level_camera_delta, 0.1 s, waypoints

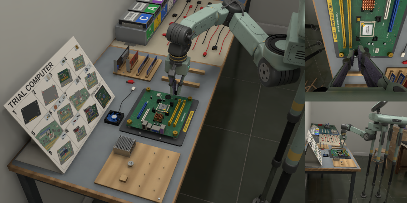R 85 862 1065, -1 100 0, -94 -1 34, 9. Base. Camera 936, 0 65 76, 100 1 0

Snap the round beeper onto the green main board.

R502523512500500499491 B500500500
